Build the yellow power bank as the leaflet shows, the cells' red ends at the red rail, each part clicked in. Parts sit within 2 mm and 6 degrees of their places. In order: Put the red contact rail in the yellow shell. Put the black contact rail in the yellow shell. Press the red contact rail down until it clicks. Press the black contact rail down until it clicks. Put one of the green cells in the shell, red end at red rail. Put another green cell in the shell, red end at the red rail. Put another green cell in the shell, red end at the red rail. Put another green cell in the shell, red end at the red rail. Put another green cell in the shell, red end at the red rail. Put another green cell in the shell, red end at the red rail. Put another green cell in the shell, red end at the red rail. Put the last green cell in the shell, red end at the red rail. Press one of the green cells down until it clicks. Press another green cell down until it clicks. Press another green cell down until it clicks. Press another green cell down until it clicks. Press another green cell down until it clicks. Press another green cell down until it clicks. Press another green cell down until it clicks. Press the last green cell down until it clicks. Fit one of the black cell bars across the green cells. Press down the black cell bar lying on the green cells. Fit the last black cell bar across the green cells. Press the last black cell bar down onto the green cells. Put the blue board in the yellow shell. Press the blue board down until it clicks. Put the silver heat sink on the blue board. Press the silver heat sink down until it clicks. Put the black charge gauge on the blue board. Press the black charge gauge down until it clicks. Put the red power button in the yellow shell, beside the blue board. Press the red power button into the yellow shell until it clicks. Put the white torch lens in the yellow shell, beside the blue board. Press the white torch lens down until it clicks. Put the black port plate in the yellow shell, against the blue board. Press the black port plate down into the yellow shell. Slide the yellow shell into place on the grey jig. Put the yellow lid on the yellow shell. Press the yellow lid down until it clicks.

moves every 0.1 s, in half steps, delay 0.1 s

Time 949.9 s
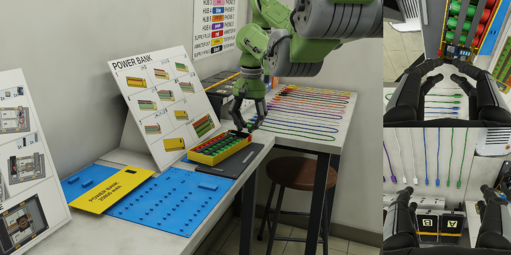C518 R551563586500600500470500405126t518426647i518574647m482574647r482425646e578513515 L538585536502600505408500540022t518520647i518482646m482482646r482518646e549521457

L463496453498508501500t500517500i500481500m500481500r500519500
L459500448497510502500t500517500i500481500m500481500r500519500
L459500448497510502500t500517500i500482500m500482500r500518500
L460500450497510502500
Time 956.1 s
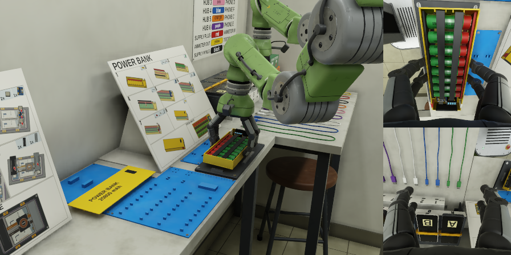C518 R551563586500600500470500405126t518426647i518574647m482574647r482425646e578513515 L524589505496600503408495540074t518546647i518456647m482456647r482546647e549536429

L502496499
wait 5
L502498499
hold
hold
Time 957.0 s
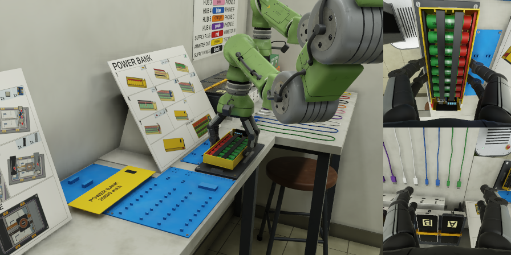C518 R551563586500600500470500405126t518426647i518574647m482574647r482425646e578513515 L524590505496600503409495540074t518546647i518456647m482456647r482546647e549536429

hold
L502502496503500501500
L502506496504498502500
L503504491
L503500491
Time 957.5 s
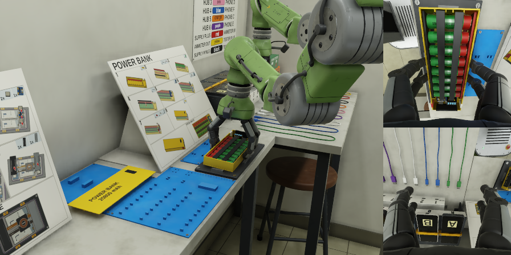C518 R551563586500600500470500405126t518426647i518574647m482574647r482425646e578513515 L524591505496600504408494540074t518546647i518456647m482456647r482546647e549537428

L503500493499500498500
L501502494497500495500i500532494m500533493r500466494
L501502497495500493500
L501504497495500493500
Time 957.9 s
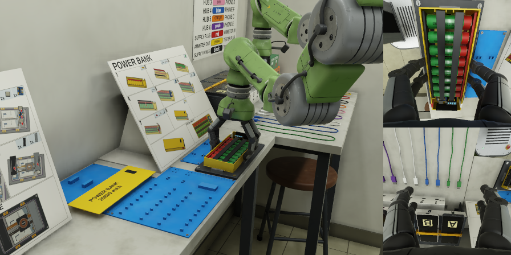C518 R551563587500600500470500405126t518426647i518574647m482574647r482425646e578513515 L525592504497600504408495540074t518546647i518456647m482456647r482546647e549537428

hold
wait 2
L501500494t500489499i500517498m500517498r500482498
Lt500499500i500500501m500500501r500499500
Lt500501500i500499500m500499500r500501500
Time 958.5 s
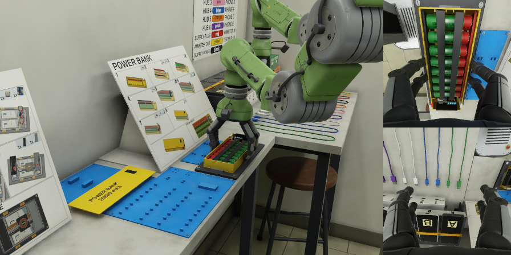C518 R551563586500600500470500405126t518426647i518574647m482574647r482425646e578513515 L525593504499600502408499540074t518546647i518456647m482456647r482546647e548536430

Lt500501500i500499500m500499500r500501500
Lt500502500i500498500m500499500r500501500
L501500497t500502500i500498500m500498500r500502500
Lt500505500i500494500m500494500r500505500
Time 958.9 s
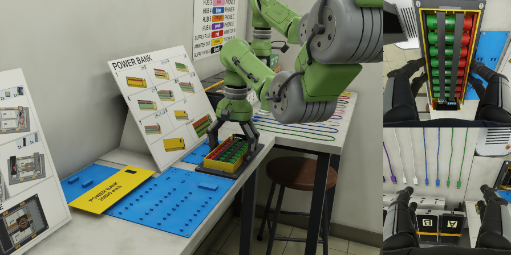C518 R551563586500600500470500405126t518426647i518574647m482574647r482425646e578513515 L524593504500600502408499540080t518549647i518453647m482454647r482549647e548536430

Lt500503500r500504500
Lt500501500r500501500
hold
L501496497
L501492497
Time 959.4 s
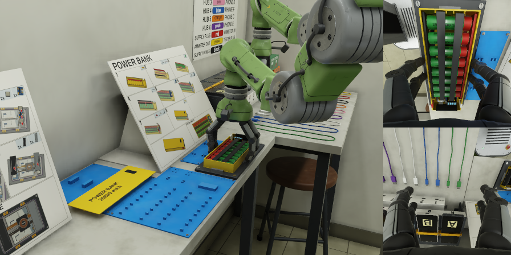C518 R551563586500600500470500405126t518426647i518574647m482574647r482425646e578513515 L524593504500600502408499540088t518552647i518448647m482449647r482552647e548536430

L497484492
L493472483
L479466466
L460470442498500501500
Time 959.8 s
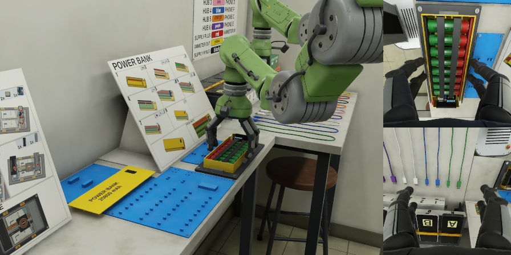C518 R551563586500600500470500405126t518426647i518574647m482574647r482425646e578513515 L524589503499600502408499540088t518552647i518448647m482448647r482552647e548536429

L444478419
L434488404e499512445
L429494396e500512447
L425498394e499510452
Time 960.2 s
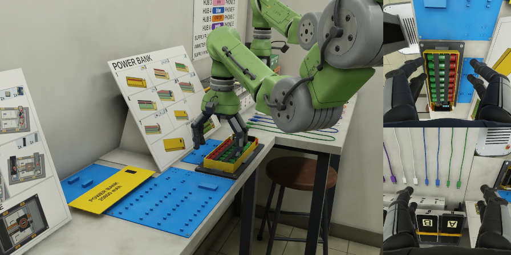C518 R551563586500600500470500405126t518426647i518574647m482574647r482425646e578513515 L513584488499600502408498540088t518552647i518448647m482448647r482552647e547538419

L418498399
L414500406
L406502417497498499500
L400504428
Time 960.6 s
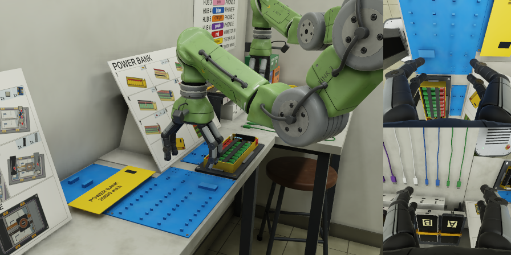C518 R551563586500600500470500405126t518426647i518574647m482574647r482425646e578513515 L495584467499600502408499540088t518552647i518448647m482448647r482552647e547539410

L393504443
L389506455
L394506469
L406504480
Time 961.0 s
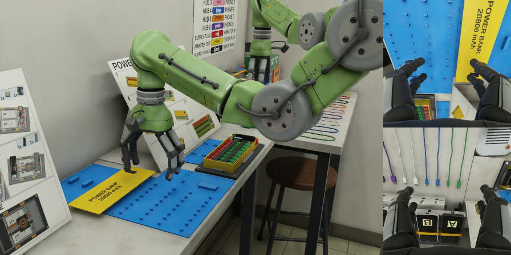C518 R551563586500600500470500405126t518426647i518574647m482574647r482425646e578513515 L473585455501600501408500539088t518552647i518448647m482448647r482552647e536537412

L430502487
L458502492
L481500494
L495498496
